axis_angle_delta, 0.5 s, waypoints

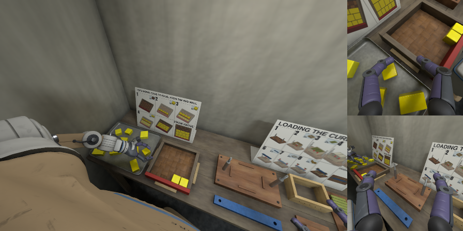R 359 -274 260, 63 77 -14, 77 -63 -1, 126, tips 0 -74 146, 0 74 147. L 307 355 75, 53 -46 -71, -60 -80 7, 51, tips 0 34 146, 0 -33 147. Base. Head 33 45. Camera 81 45 730, 59 39 -71, 55 -84 0

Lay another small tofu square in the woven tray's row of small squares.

right position: 0.0 0.0 0.0; rotation: 0.08 -0.76 -0.65 0.1
left position: 1.0 5.0 -2.2; rotation: 0.22 -0.39 0.90 9.6; gripper: 5.1; thumb: 0.0 0.0 0.1; index: 0.0 0.0 0.0
base: 0.0 0.0 0.0
